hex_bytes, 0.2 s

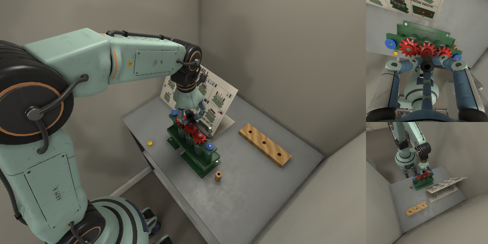R -15 542 405, 2 100 -2, 39 -3 -92, 23, tips 0 -19 145, 18 10 146, -17 10 145. Base. Camera 1659, -6 82 58, 100 7 0

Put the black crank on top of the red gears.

8008098407E680A7EFF11800800800800800800800800800800800800
